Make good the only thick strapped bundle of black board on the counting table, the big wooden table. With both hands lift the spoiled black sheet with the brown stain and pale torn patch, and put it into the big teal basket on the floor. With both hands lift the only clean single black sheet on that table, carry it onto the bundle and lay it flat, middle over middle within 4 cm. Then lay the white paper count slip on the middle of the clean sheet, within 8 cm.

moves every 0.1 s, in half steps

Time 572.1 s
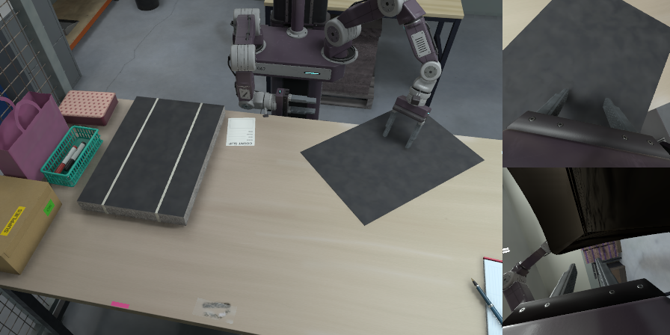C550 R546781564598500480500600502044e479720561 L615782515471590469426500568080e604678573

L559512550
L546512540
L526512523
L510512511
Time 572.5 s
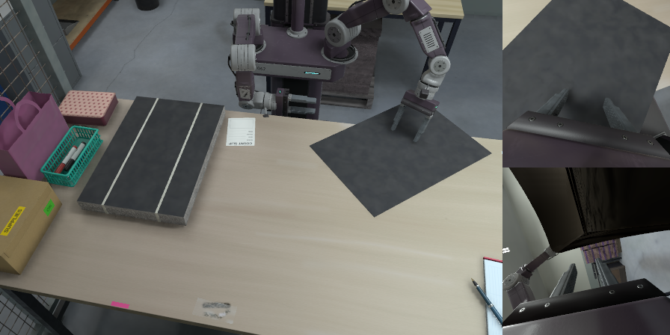C550 R546781564598500480500600502044e479720561 L622782521471591469426500568080e609678576

hold
hold
hold
L504488505
R499500502 L500464507502498501500
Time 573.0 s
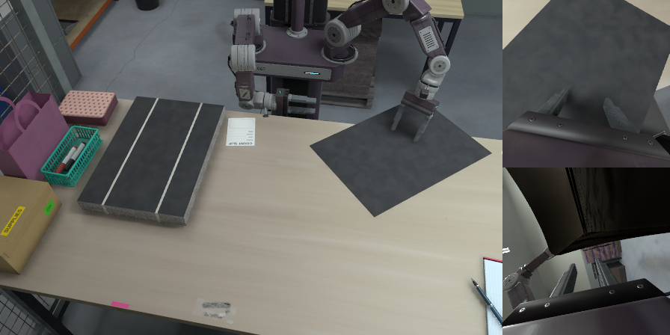C550 R546782564598500480500600503044e479720561 L622781521472591469426500568080e608678577

R482510510496504502500 L488444516501496510500
R464520520491506504500 L470444531502492520500
R463520522491506504500 L456464546499486532500
R472518518493504503500 L447486556497482543500
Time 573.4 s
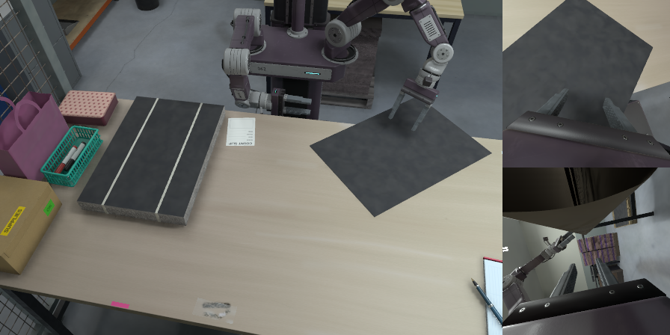C550 R541785566597501476498600498044e472724561 L617772527462587467423490563080e606673583

R482516517496504502500 L448494558496480549500
R487512513496502502500 L452494555495478551500
R490510513498502503500 L460490553494476548500
R492510509 L466488552492474547500
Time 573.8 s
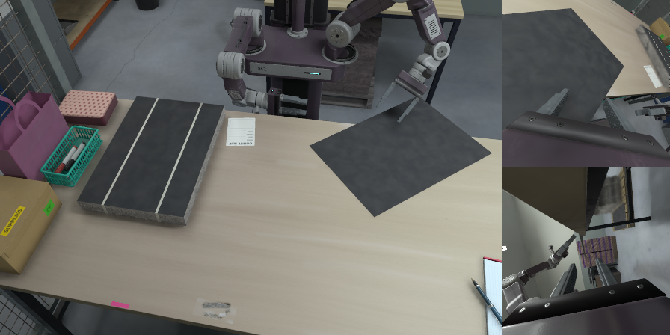C550 R538788569596503474496600495044e466728562 L607770538441568456421465551080e613674589

R495508509499502502500 L470486552492474547500
R497508505 L473484552492476547500
R498506503501500503500 L471484548491478546500
R498504499 L465486542491480546500
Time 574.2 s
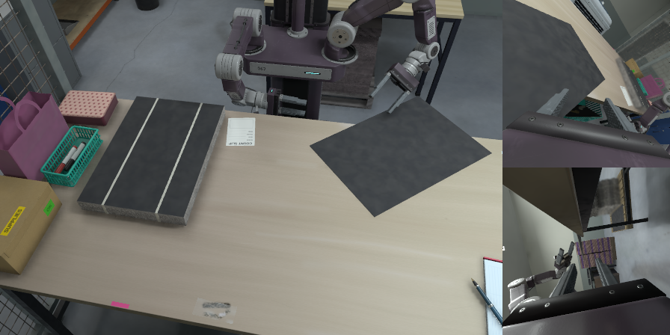C550 R537790570596504473495600495044e465730562 L601767548432543440429442540080e623680597

R500500496502502501500 L457490532491482549500
R503498495 L448494524495486551500
R507492493 L438502516496488552500
R509490489501500498500 L434510509499488551500
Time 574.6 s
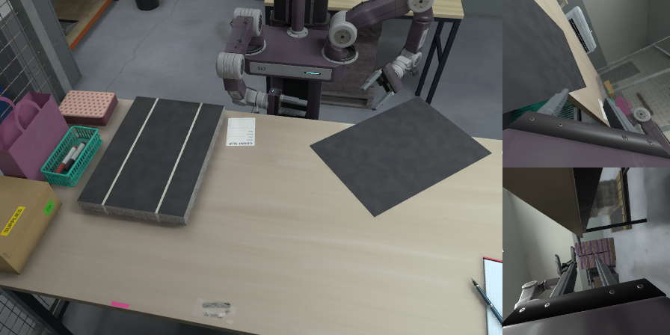C550 R538789569596505472494600496044e467729562 L591766554430514430449422536080e635694602

R511488486 L446516504501484548500
R511484486500500496500 L463520503503478544500
R510484487 L489522503504470540500
R509486489 L511522502503466537500
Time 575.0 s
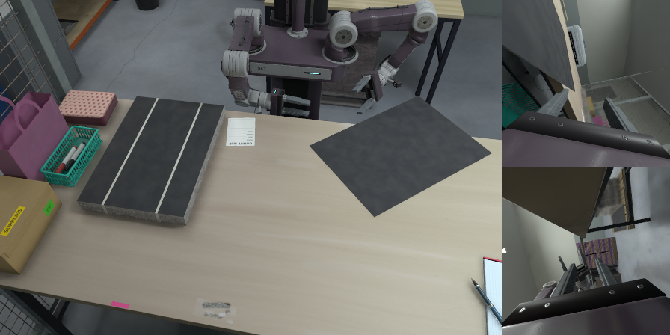C550 R541786566596503472496600497044e472726561 L583771554442492419473408529080e644717608

R508488491501500498500 L529520502502460532500
R508488491502500497500 L543520503499458528500
R510488492502500497500 L552520506499456525500
R509490494502500497500 L558520509498454522500
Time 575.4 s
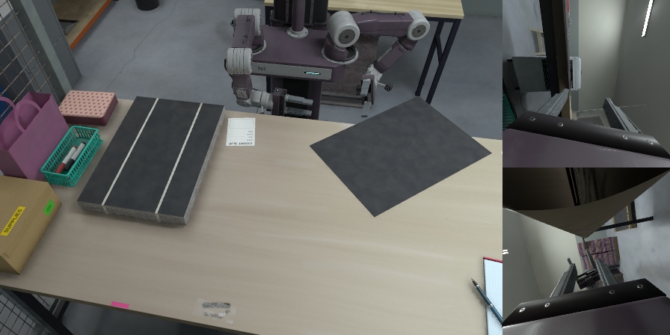C550 R543784564596502473497600498044e475723561 L592775555473481406486404523080e644735624

R509490494502498497500 L560518513496452521500
R510490492502498497500 L559518515495454520500
R510490492504498498500 L552516515495460516500
R510492495504498498500 L542512512497468512500
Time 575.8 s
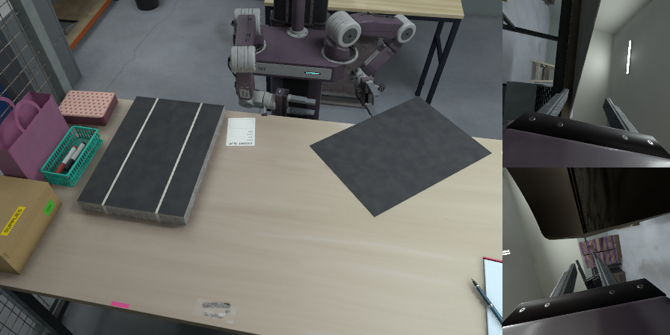C550 R545782562597501474499600500044e479721561 L604779558507476403492403524080e637748640

R510494495505498496500 L532506505496476510500
R509496496505498496500 L522504499499484506500
R505498496 L511502497501492503500
R501498498
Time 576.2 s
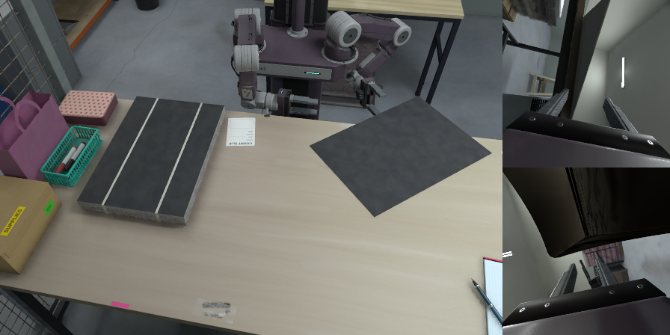C550 R548781561597499475501600503044e481721561 L609781558521475405494403524080e635752641

hold
hold
hold
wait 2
L497498498
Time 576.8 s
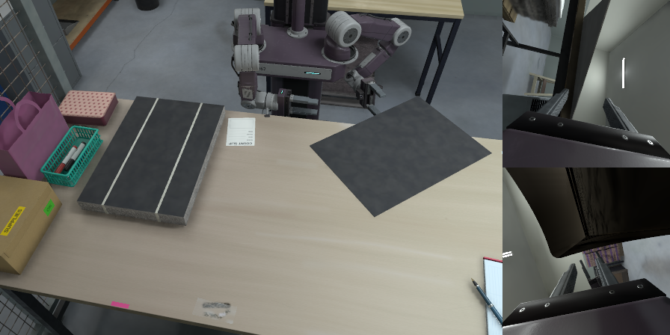C550 R548781561597499475501600503044e481721561 L609780558521476405494403524080e635752641

hold
L498500499
hold
hold
hold
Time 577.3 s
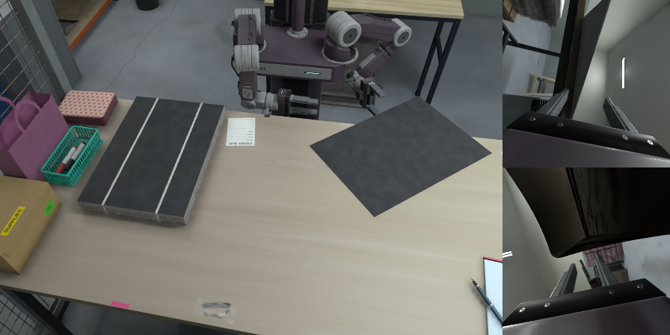C550 R548781561597500475501600503044e481721561 L609781558521476405494403524080e635752640

L502500482508500502465
L506504464517498503500
L509506451525498506500
L509508447527498505500
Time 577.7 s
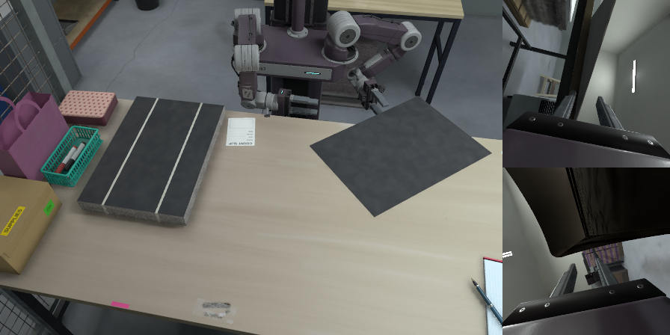C550 R548781561597500475501600503044e481721561 L611782550522489403498401511045e641748627

L507506455524500503500
L504504467518500502500
L500500484511498502500
hold
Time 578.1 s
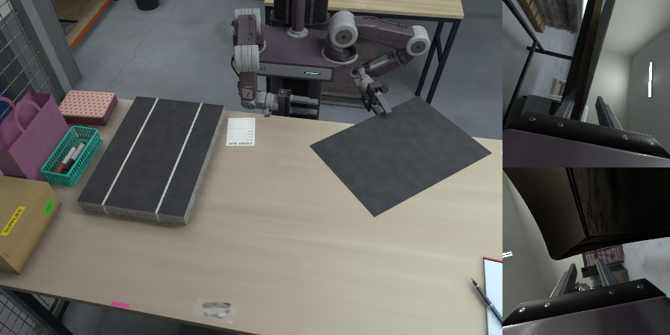C550 R548781561597499475501600503044e481721561 L612782544522500403500400500045e644740607

hold
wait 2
L500498500500500500460
L500498500500500500460
L497498501500500500460
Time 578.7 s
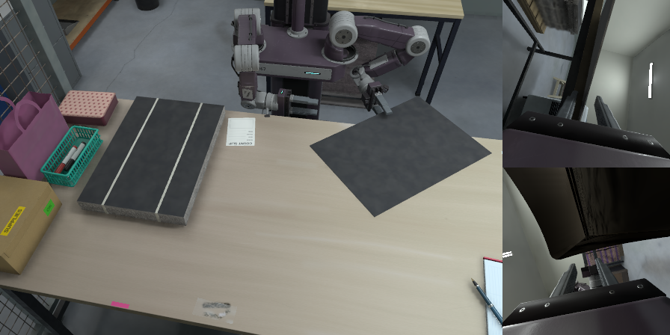C550 R548781561597500475501600503044e481721561 L612782544523500403500400500024e644740606

L497500501498500499476
hold
hold
hold
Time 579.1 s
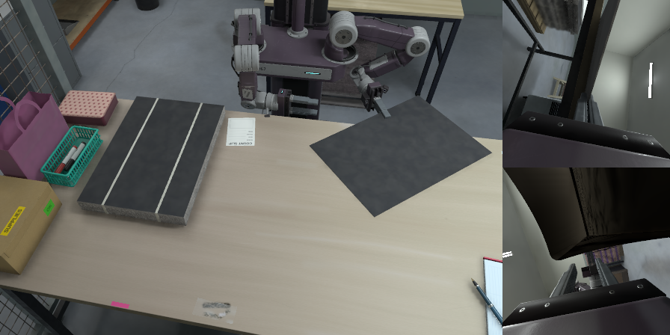C550 R548781561597500475501600503044e481721561 L612783544523500403500400500002e644741606

hold
hold
L499496502
hold
L501496503
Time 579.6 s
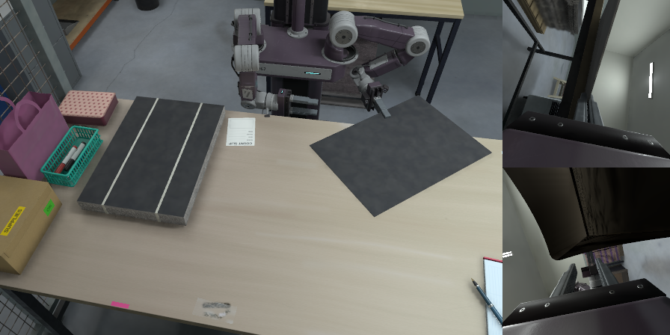C550 R548781561597500475501600503044e481721561 L612783544523500403500400499002e644740606

hold
hold
hold
L503492502499504502500
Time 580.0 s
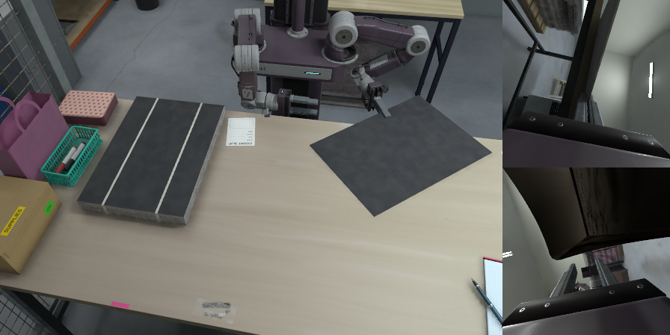C550 R548781561597500475501600503044e481721561 L613783544522501402500400499002e644740607

L510486504501512503500
L517486506500520500500
L525490508498526499500
L529490506498526499500
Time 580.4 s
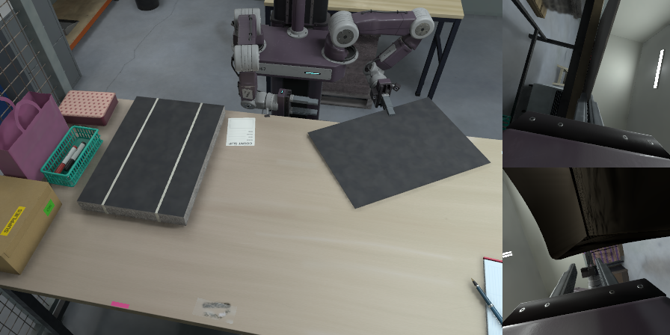C550 R548781561597499475501600503044e481721561 L617781546503502400501400498002e645726614

L530490504498524499500
L528494501498524499500
L527496498498526499500
L526496495497526498500
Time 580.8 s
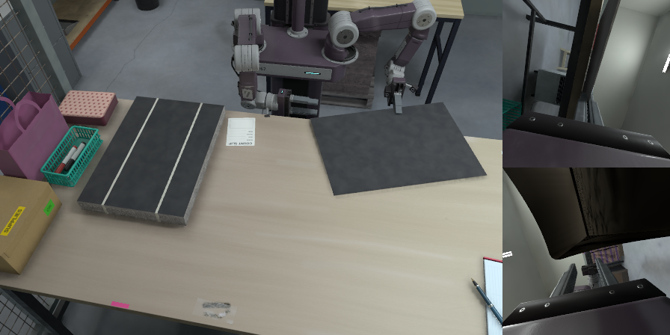C550 R548781561597499475501600503044e481721561 L622780546484503401500400497002e644716613

L526496492496526500500
L524496491497526501500
L523496489500528500500
L523498486498528499500
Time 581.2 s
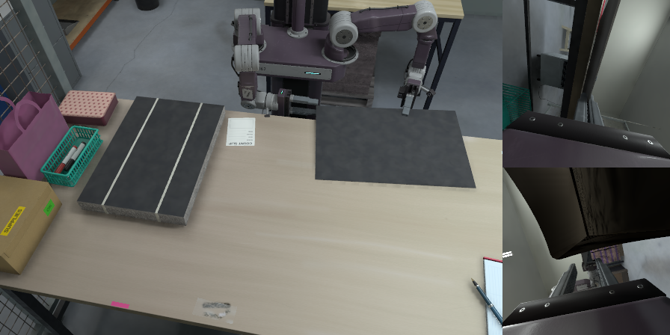C550 R548781561597500475501600503044e481721561 L628780543458503409499400497002e644715608

L522498483496526500500
L519498481497526501500
L517496480497526501500
L515496476497526501500
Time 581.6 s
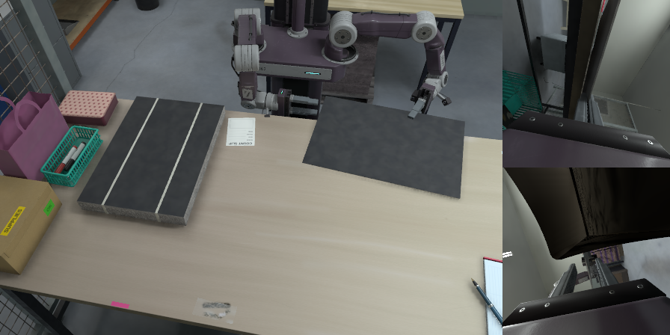C550 R548781561597500475501600503044e481721561 L632780540439503421498400498002e644721601

L513496475497524501500
L508496479497522501500
L506498483497516501500
L504498486497512501500
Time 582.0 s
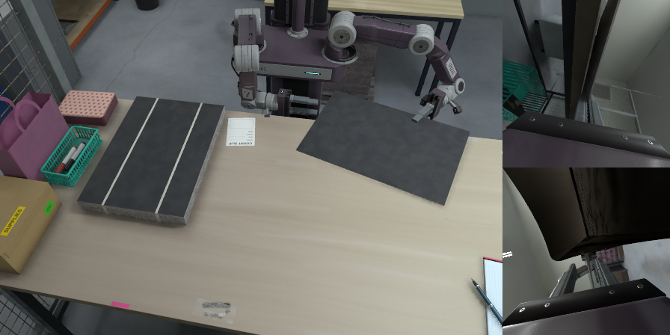C550 R548781561597500475501600503044e481721561 L634780535427503432498400498002e642731594

L501496491497508501500
L499496497
hold
L499496502499500502500
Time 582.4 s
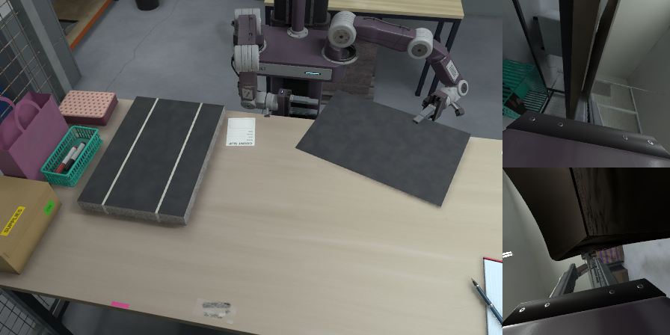C550 R548781561597500475501600503044e481721561 L635780534425503434498400498002e642734593

L499496502498502503500
L497496501
hold
hold
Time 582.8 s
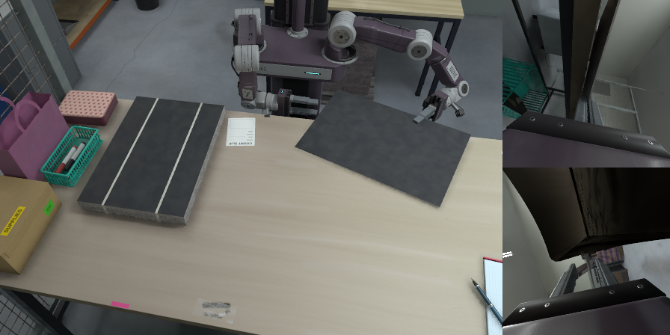C550 R548781561597500475501600503044e481721561 L635780534424502435498400499002e642735592

hold
hold
hold
L496496502
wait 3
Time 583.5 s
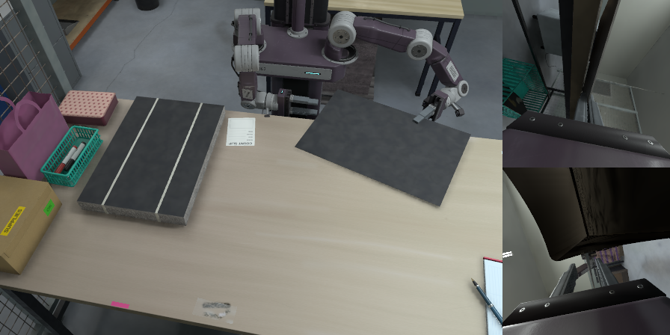C550 R548781561597499475501600503044e481721561 L635780534424502435498400499002e642735592

R509500496
R522500490500502500500 L499496502498500503500
R537498485 L499496502
R544498482500502500500
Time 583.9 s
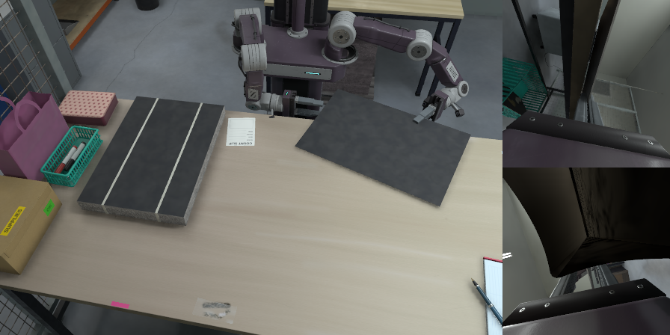C550 R554781559597500475501600503044e487720561 L635780534424502435499400499002e642735593

R541498483498504499500
R532498487
R521498489
R514498492500502500500
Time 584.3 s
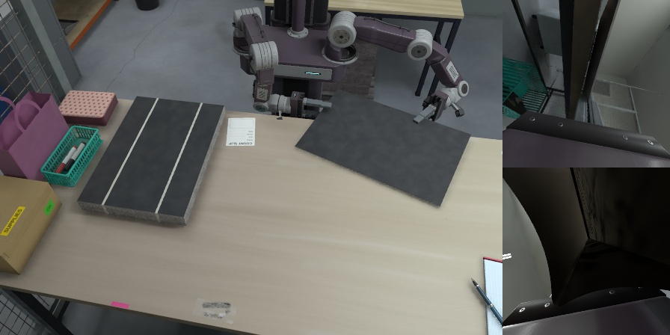C550 R560781556596499473502600502044e496720562 L635780534424502435498400499002e642735593

hold
R501498498
hold
hold
hold
